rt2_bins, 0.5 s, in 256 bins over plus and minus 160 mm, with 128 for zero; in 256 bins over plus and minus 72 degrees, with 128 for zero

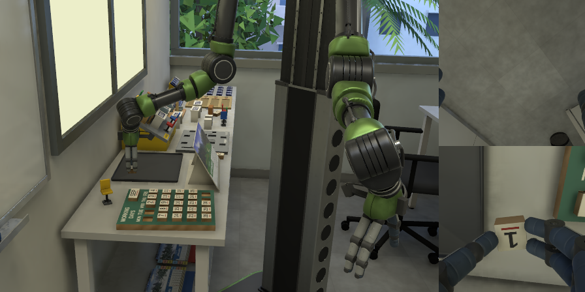R 374 -408 87, 0 -1 -100, 53 85 -1, 25, tips 0 -22 145, 12 20 147, -12 21 146. L 442 594 234, 0 0 -100, -100 0 0, 126, tips 0 75 145, 12 -74 147, -12 -74 147. Base. Camera 1198 956 720, -64 -69 -33, -74 67 3

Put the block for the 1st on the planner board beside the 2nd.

0 164 228 129 128 128 120 234 128 128 128 128 128 128 128 128 128 128 128 128 128 128 128 0 128 128 128 128 128 128 128 128 128 128 128 128
